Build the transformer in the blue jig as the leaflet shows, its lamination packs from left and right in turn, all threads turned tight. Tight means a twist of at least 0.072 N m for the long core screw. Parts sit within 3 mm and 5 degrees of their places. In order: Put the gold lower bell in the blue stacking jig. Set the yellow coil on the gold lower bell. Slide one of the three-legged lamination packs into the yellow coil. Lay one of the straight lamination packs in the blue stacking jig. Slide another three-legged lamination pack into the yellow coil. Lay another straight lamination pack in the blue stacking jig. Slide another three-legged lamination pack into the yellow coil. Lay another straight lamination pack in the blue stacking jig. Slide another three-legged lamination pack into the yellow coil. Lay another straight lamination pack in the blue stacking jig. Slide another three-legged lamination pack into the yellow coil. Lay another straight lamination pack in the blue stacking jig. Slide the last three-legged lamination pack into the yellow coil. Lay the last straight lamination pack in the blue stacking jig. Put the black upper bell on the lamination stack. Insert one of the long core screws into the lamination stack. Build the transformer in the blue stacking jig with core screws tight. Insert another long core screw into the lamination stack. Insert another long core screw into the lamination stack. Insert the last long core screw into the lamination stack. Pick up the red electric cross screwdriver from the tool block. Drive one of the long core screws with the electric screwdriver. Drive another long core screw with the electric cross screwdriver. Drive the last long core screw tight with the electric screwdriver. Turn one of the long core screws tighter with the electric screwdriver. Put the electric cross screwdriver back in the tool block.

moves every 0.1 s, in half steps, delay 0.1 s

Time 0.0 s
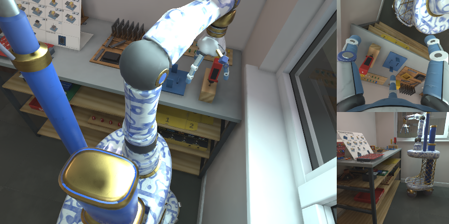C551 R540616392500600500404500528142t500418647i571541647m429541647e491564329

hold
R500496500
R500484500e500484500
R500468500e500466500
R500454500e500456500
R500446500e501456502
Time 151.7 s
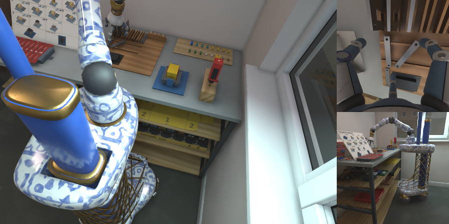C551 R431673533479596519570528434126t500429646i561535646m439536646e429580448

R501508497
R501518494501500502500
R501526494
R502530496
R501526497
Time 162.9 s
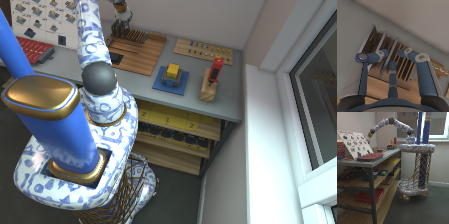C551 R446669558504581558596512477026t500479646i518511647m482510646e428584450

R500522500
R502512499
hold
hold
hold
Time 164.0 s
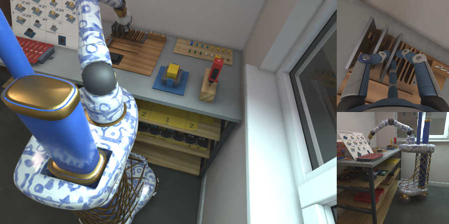C551 R446673558504581558597512477013t500486647i513507647m487508647e428585451

Ri495497500m504497500
Ri499499500m504497500
Rm505497500
Rm505497500
Rt500501499i499499499
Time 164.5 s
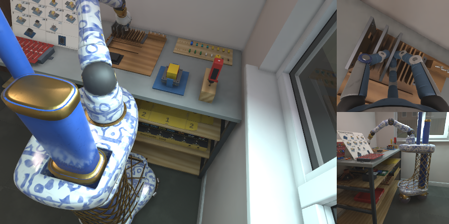C551 R446673558504581558597512477008t500483647i509505647m492505647e428586451

Rt500511495i486492492m512492491
Rt500521489i475486482m522486481
Rt500526484i470483474m529483472
Rm528483473
hold
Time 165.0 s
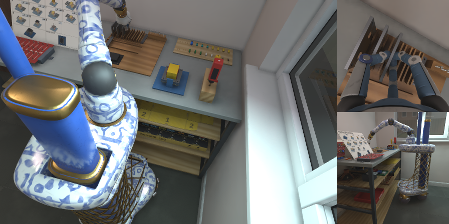C551 R446673558504581558597512477001t500487646i506503645m496504646e428586451

Rt500524485
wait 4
R497496499
hold
hold
hold
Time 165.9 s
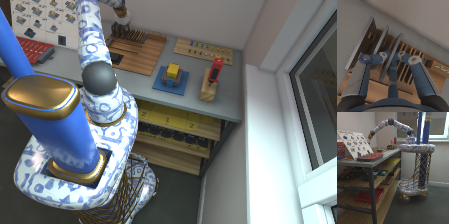C551 R446673558504581558597512477001t500487645i506503645m496504646e428586451

R499482498
R499464498
R500440500
R500422500
R503410493502500499500
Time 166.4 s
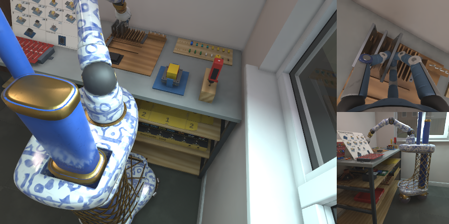C551 R446665558504581558597512477001t500487645i505503645m496504646e427583449

R509412485499500496500
R521432467495502489500
R534458449491504479500
R545480430488504472500
R553492417488506467500
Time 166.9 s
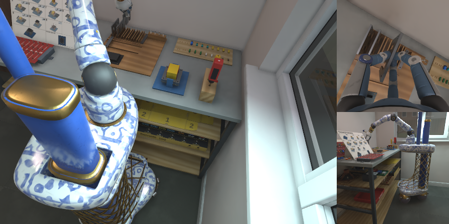C551 R452648548516583554597498475001t500487645i505503645m495504646e422571439

R559500411487506466500e444486458
R561504407486506464500e440496460
R559504408485508462500e441504465
R559506408485508462500e440512468
R559508411486508464500
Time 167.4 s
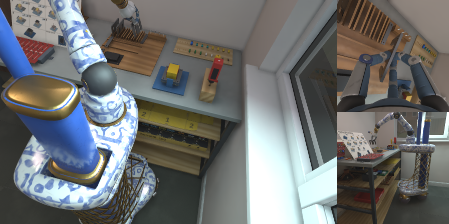C551 R468649524543579543590466472001t500487645i505503645m495503646e409569429

R560510410486508464500
R562512409487508463500
R559512408486506464500
R558512409485506462500
R561514407485508462500
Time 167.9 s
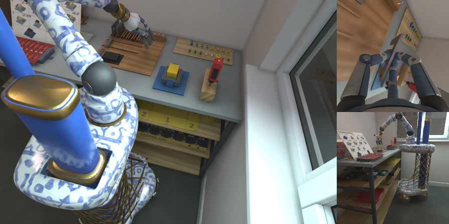C551 R482651503565568533576440473001t500487645i505503645m495503646e397575424

R560514410486508461500
R562514409486508464500
R562514409486506464500
R560514410486506464500
R557514412486508464500
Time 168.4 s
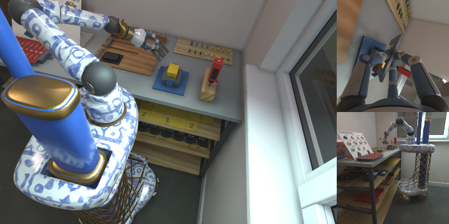C551 R500655477587545520549415479001t500487645i505503645m495503646e382598422

R552512420488508467500
R544508435491506475500
R530506454493504483500
R515502476496502491500
hold
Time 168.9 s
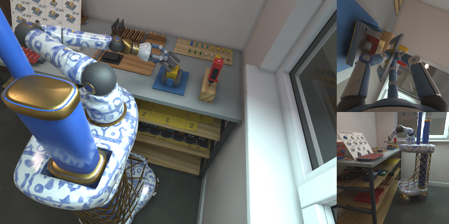C551 R509656463595528514530406484001t500487645i505503645m495503646e379617421

hold
hold
hold
R500500500
R500502500
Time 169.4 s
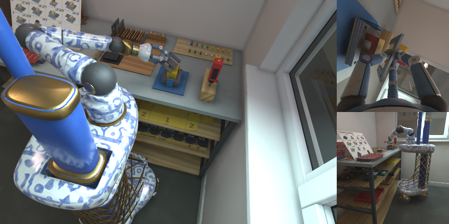C551 R510657463595528514530406484001t500487645i505503645m495503646e379617421

hold
hold
hold
R503512501
R503528501
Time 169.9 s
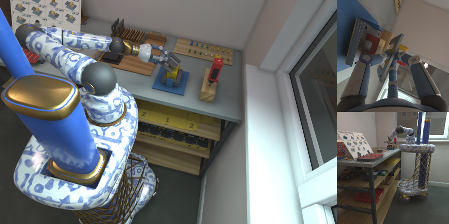C551 R510658463595528514530406484001t500487645i505503645m495503646e379618422

R503534501
R500532500
R500528500500498500500
R503526501
R503516501
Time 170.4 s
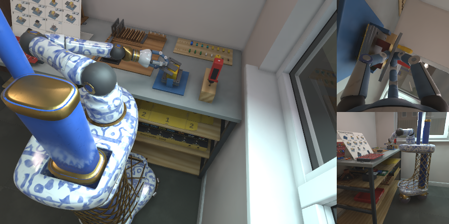C551 R510665463595527515529406484002t500486646i506503645m496504645e379624422

R502506499501500502500m527482474
hold
hold
R501502502t500508495i486493490m511491490
Rt500488500i507504500m492502500
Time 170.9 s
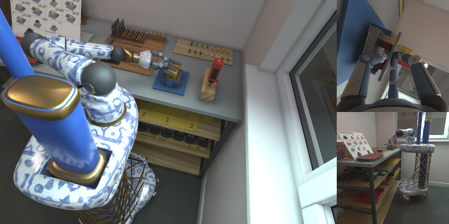C551 R510666463595527515529406484002t500485646i506503645m497505645e379627422

Rt500490498i510507503m490503502
Rt500490498i515510507m483508507
Rt500499500i516510506m483507506
Rt500503502i516510505m482508505
Rt500505502i517510503m483509503
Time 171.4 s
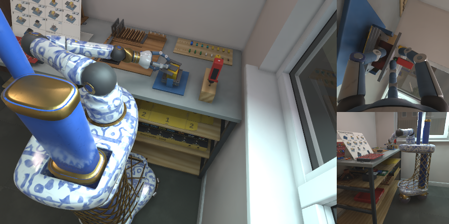C551 R510667463595528515530406484037t500476646i525514652m476513651e379626422

Ri517510502m483510502
Ri517510500m483511501
Ri517510499m483511500
Ri517510498m483510498
Ri517510497m483510497
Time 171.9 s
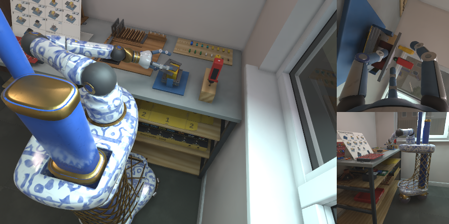C551 R510667463595528515530406484075t500479647i551530653m450529653e379626422

R498500501i515508496m485509496
R486498507i512507495m486508495
R473498513501500502500i508505496m490506496
R471496514501502509500
R482494512501506516500
